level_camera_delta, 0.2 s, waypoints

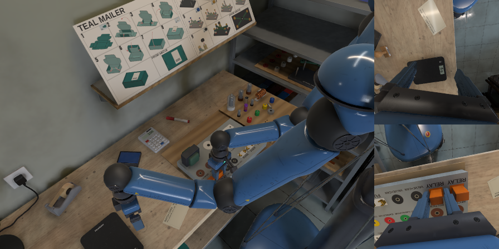R 72 992 631, 0 100 0, -72 0 -69, 37. L -231 834 387, 0 100 0, 40 0 -92, 94. Base. Camera 1880, -5 73 68, 100 7 0

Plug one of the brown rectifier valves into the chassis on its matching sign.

R500500500500500500500 L500500500 B500500500
